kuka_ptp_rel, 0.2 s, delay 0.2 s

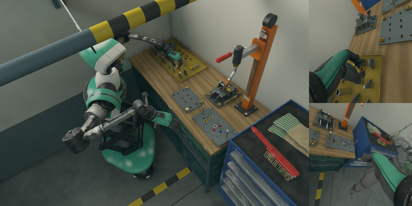R joints 53 113 -21 128 100 -64 30, 420 -355 278, 0 0 -100, 100 0 0, 96, tips 15 -12 123, 21 106 124, 4 106 125, -13 107 122, -28 104 102. L joints 84 88 -79 118 77 -46 11, 502 327 99, 6 3 -100, -92 38 -5, 13, tips 14 -31 124, 24 -59 125, 6 -59 125, -10 -43 56, -22 -42 51. Torso joints 192. Base. Camera 503 -985 1217, -12 64 -76, 99 1 -15

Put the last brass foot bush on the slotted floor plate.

R: PTP_REL {A1 -0.01, A2 -0.01, A3 0.09, A4 0.00, A5 0.02, A6 -0.05, A7 0.02}
L: PTP_REL {A1 4.01, A2 -5.47, A3 -5.72, A4 4.34, A5 -9.69, A6 -4.24, A7 13.47}
L: GRIP(0.4)
